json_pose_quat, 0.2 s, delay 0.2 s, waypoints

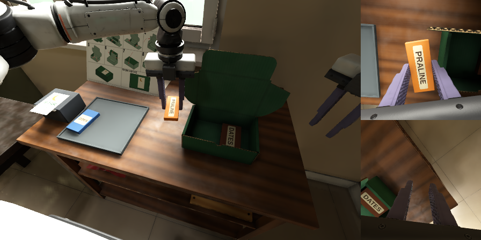R 516 -256 162, 0 0 -100, -72 -70 0, 34. L 522 164 123, -1 0 -100, 23 -97 0, 44. Base. Head 17 47. Camera 146 23 479, 65 20 -73, 29 -96 0
{"right": {"position": [0.516, -0.256, 0.162], "rotation": [0.001, -0.921, 0.389, 0.003], "gripper": 0.034}, "left": {"position": [0.522, 0.164, 0.123], "rotation": [0.001, -0.993, -0.116, 0.003], "gripper": 0.044}, "base": [0.000, 0.000, 0.000], "head": [0.294, 0.820]}

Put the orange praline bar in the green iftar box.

{"right": {"position": [0.516, -0.257, 0.162], "rotation": [0.003, -0.922, 0.388, 0.001]}, "left": {"position": [0.530, 0.072, 0.121], "rotation": [0.001, -0.999, -0.038, 0.003], "gripper": 0.039}, "head": [0.289, 0.820]}
